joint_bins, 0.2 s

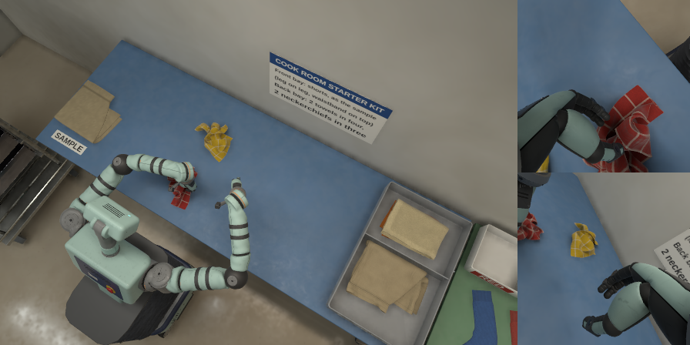R joints 106 88 -53 94 131 -91 31, 596 -293 196, 0 0 -100, 85 53 0, 39, tips 13 13 104, 18 64 105, 3 66 106. L joints 122 22 -66 70 146 -134 50, 509 -51 102, -15 63 -76, -19 73 65, 37, tips 12 -15 104, 18 -64 105, 4 -64 106. Torso joints 88. Base. Camera 261 -645 1707, 28 20 -94, 52 -86 -2

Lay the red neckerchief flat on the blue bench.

127 129 131 122 137 124 115 123 128 128 128 128 128 128 128 128 128 128 114 123 119 130 121 118 118 128 128 128 128 128 128 128 128 128 128 128 128 128
